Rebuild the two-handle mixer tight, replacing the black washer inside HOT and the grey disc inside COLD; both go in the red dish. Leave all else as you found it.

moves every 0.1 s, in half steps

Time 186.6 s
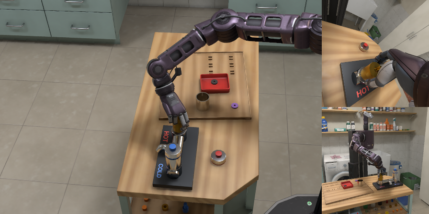C546 R493805531501600499553499415051t513508605i520571605m505571606r492533555l482533550e536738572

hold
hold
R502498500500500500500
hold
hold
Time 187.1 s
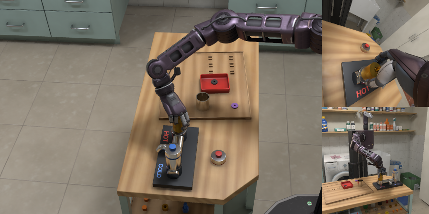C546 R494805531500600500556500417051t513508605i520571605m505571606r492533555l482533550e535738570

Rt500505500i499495500m500495500
hold
R502498500i500495500m500495500
Rt500504500i500495500m500494500
Rt500504500i500495500m500494500
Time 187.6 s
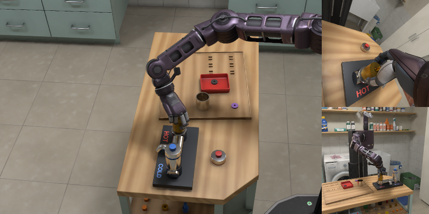C546 R493805531500600500556500417039t513513605i520564605m505564606r492533555l482533550e535738570

Rt500504500i500495500m500494500
Rt500501500i500499500m500499500
Rt500507499i500497500m500496499l500500499
Rt501515497i499494498m500494497r500500498l500500498
Rt501519496i499491498m500491497
R504500499502522500500m500491497r500500497l501500498
R506498499502566500500t501518496i499490498m500489497l501500498
R506498499500604502500r500500498e548476591
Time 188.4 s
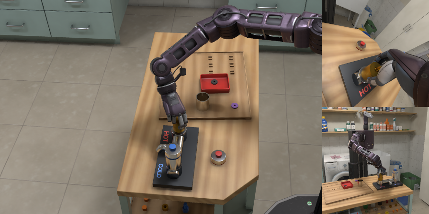C546 R494805531500600501532501405035t512515604i520562605m505562605r492533552l483533547e537737575

R504498499500622502500t503519496r500500498l500500498
R504498499498612500500
R504498498498588500500r500500498l500500498
R504498498498566500500e515468522
R504498498500554500500t505519496r499501498l500501498
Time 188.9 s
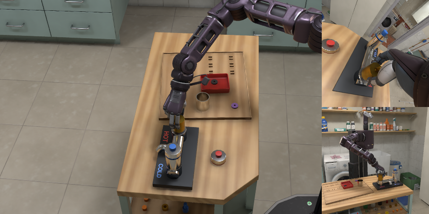C546 R494805531500600500456500410035t511515604i520562605m505562605r492533550l483533545e546730589

R504498499500552500500
R506498497502552500500e503480506
R506498497500554500500
R504498498500554500500r500501499l500501499
R504498498500554502500
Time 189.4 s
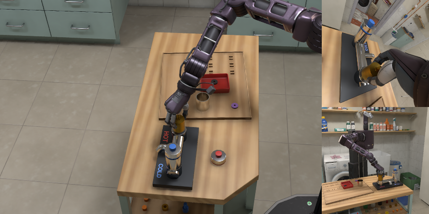C546 R493805531501600500421500438035t512515604i520562605m505562605r491534548l482534543e547727591

R504498498502558502500e507532505
R504498498502582500500
R502498498502606500500
R502498498500622502500
R502498498500626502500e451510430
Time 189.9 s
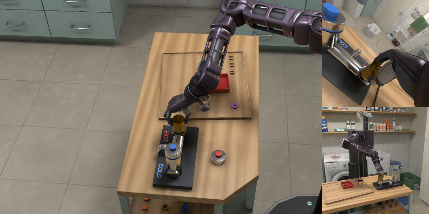C546 R493805531501600499401501514034t512515604i520562605m505562605r492535548l482535543e544734586

R501500496502624500500e437478403
R501500496502622500500e430436376
R502498498504620499500
R500496500504620499500e457434366
R500496500504584499500e478458410
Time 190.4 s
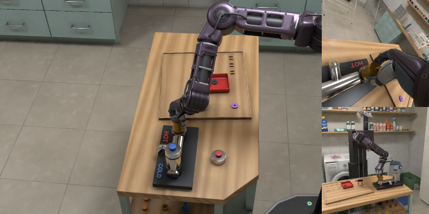C546 R493806531501600499459501591034t513515604i520562605m505562605r492535548l482535543e531723560

R500494500502540502500
R500496500
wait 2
Rt502511498i499495499m500494498r500501500
Rt500501500i500499500m500499500r500501500
Rt500498500i500502500m500502500r500499500
Rt500496500i500504500m500504500r500499500
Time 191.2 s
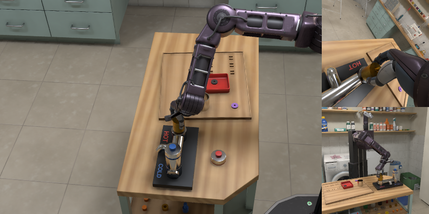C546 R493805531500600500467500594037t512512605i520563605m505563606r492535548l482535543e529720554

Rt500494500i500508500m500509500r500499501l500500501
Rr500500502l500499503
Rt500497500m500505500r500499505
Rl500499505
R504498499500478500500t500501500l500500503
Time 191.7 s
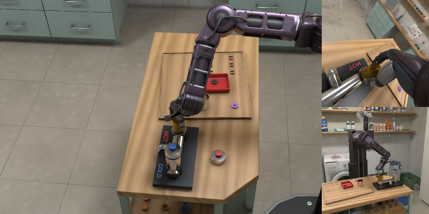C546 R493805531500600500467500594051t512507605i520570605m505571606r492533552l482534546e529720554

R502498500500434500500r500500502
R502498500500396500500r500500502l500500501
R506500499500378498500l500500501e531510601
R508500497498376498500r500500502l501499502e549544629
R504500499498376500500e562562635
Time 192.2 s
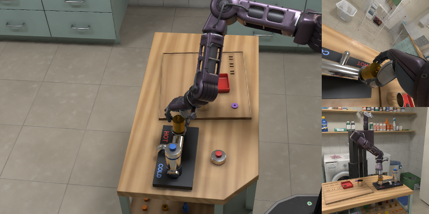C546 R493805531502600500409501541050t512508605i520571605m505571606r492533554l482533549e535721572

R502500502498376502500
R502496502498376502500e557518583
R502498498498392502500
R500498498498422502500
R498498500498448500500
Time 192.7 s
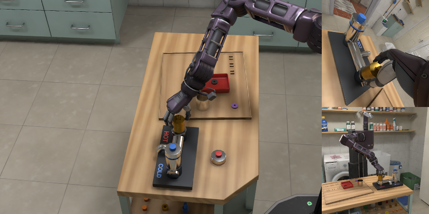C546 R494805531500600500413500451050t512508605i520571605m505571606r492533555l482533550e546726589

R500498500500458500500
R502498498500462500500
R502500498500462500500e490474485
R500500500500462500500
R500500500500458502500
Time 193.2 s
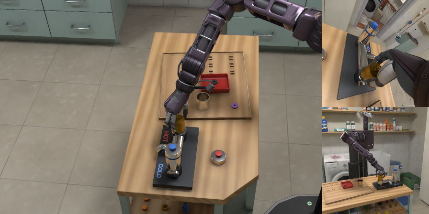C546 R493805531501600500434500425050t512508605i520571605m505571606r492533555l482533550e544720587

R502500498500454500500
R504498498500450500500
R504496498500448500500
R504498498500444500500e502552498
R504500498500420500500
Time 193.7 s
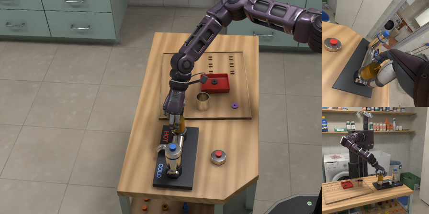C546 R493805531500600500470501405050t512508605i520571605m505571606r492533555l482533550e545731588

R504500499500394500500
R501496496498378500500e447526414
R501498496498384500500
R501496496500424500500
R504498499502466500500
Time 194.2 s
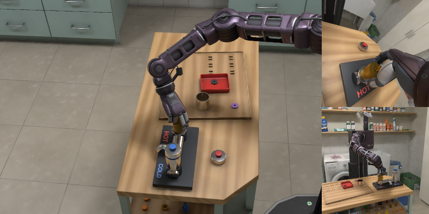C546 R493805531501600499553499415050t512508605i520571605m505571606r492533555l482533550e536739572

R504498501502492502500
hold
hold
Rt500505500i500495500m500495500
hold
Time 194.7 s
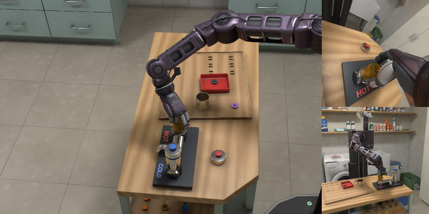C546 R494805531500600500556500417049t512509605i520570605m505570606r492533555l482533550e535739571

R502498500i500495500m500495500
Rt500504500i500495500m500494500
Rt500504500i500495500m500494500
Rt500504500i500495500m500494500
Rt500501500i499500500m500498499
Rt501508499i499497500m500496499r500501499l500500499
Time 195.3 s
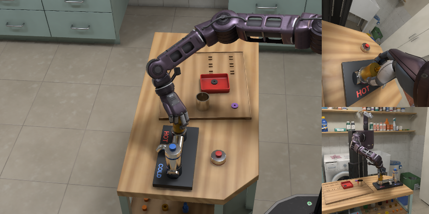C546 R494805531500600500556500417037t513513605i520563605m505563606r492533555l482533550e535739571

Rt501515497i499494499m500493497r500500498l500500498
Rt501519496i500492498m500491497r500500497
R504500499500526500500i500492498m500490497l501500498e509490523
R504500498500570500500t501518496i499490498m500489497r500500498l501500498
R506498499500608500500r500500498
R504498499500622502500r500500498l500500498e552472588
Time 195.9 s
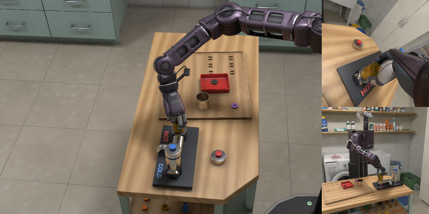C546 R494805531500600501519501402034t512515604i520562605m505563605r492533552l483533547e541736581

R504498498500610500500r500500498l500500498
R502498498498584500500
R502498498500564500500t504518496r500500498l500500498
R502498500500556502500
R502498500500554500500
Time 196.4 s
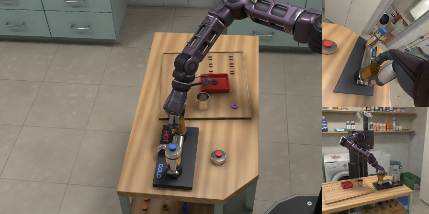C546 R494805531500600501450501413034t512515604i520562605m505563605r492533549l482533544e547729590

R504498499500554500500
R504500498500554498500r500501499l500501499
R504498498500554500500
R502498500500556500500
R502498500502566500500e506536503
